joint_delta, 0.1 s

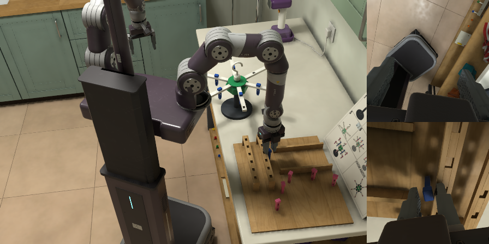R joints 68 38 45 97 -1 0 68, 169 -463 75, 0 0 -100, -70 72 0, 26. L joints 5 14 31 102 0 34 35, 413 219 274, 0 0 -100, 64 -77 0, 94. Torso joints 836. Base. Camera -1031 -707 1363, 65 34 -68, 40 -91 -7

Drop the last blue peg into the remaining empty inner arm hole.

R499501500498500502501474 B500500500
